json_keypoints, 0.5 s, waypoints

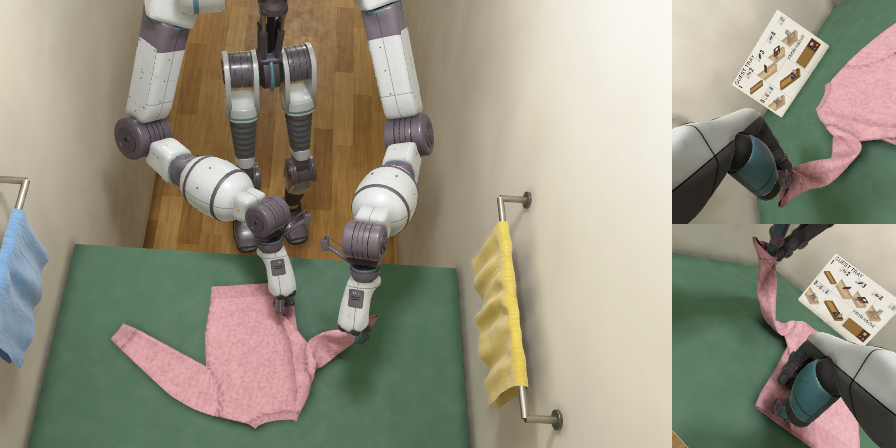R 614 -96 824, 1 1 -100, 100 -4 1, 24, tips 22 36 153, 30 80 155, 6 81 154. L 791 50 970, 15 28 -95, -88 47 0, 0, tips 20 -42 152, 26 -59 154, 7 -57 153. Base. Camera 1182 -267 2385, -42 20 -88, 24 97 11
{"right": {"points": [613.3, -96.5, 943.6, 592.4, -95.1, 823.4, 636.1, -96.7, 823.7], "thumb": [21.7, 36.1, 152.6], "index": [30.0, 79.7, 154.6], "middle": [5.8, 80.8, 154.4]}, "left": {"points": [772.3, 16.9, 1084.1, 782.0, 55.1, 970.3, 799.6, 45.7, 970.4], "thumb": [19.8, -42.1, 152.1], "index": [26.1, -59.5, 153.6], "middle": [7.0, -57.5, 152.9]}, "base": [0.0, 0.0, 0.000]}

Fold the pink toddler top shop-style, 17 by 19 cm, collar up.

{"right": {"points": [613.2, -96.7, 943.3, 592.3, -95.2, 823.2, 636.0, -96.8, 823.5], "thumb": [21.8, 35.4, 152.7], "index": [30.0, 78.7, 154.6], "middle": [5.8, 79.8, 154.4]}, "left": {"points": [787.9, -38.0, 1150.5, 787.9, -15.6, 1032.1, 806.3, -24.4, 1032.3], "thumb": [23.8, -65.7, 144.0], "index": [28.9, -43.3, 146.4], "middle": [7.1, -52.3, 150.1]}}
